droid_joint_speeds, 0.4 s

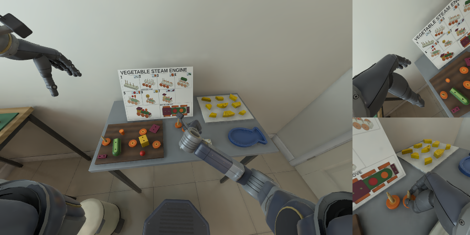R joints 26 34 -80 103 -15 -88 122, 522 -42 35, 50 40 -77, 61 -79 -1, 3, tips 16 33 124, 16 58 126, 7 45 62, -10 43 56, -22 42 51. L joints 73 95 -43 91 84 -102 16, 452 386 358, 0 0 -100, -100 0 0, 96, tips 15 12 123, 21 -106 124, 4 -106 125, -13 -107 122, -28 -104 102. Torso joints 579. Base. Camera 111 4 578, 66 2 -75, 3 -100 0

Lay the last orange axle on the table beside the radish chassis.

[0.10, -0.03, -0.02, 0.18, -0.01, -0.08, -0.07, 0.84, -0.002, -0.018, 0.001, -0.002, 0.023, 0.000, -0.001, -0.003, 0.015, 0.000, -0.005, 0.014, 0.000, -0.004, 0.012, 0.00, 0.00, 0.00, 0.00, 0.00, 0.00, 0.00, 0.00, 0.000, 0.000, 0.000, 0.000, 0.000, 0.000, 0.000, 0.000, 0.000, 0.000, 0.000, 0.000, 0.000, 0.000, 0.000, 0.000, 0.000, 0.000, 0.000]
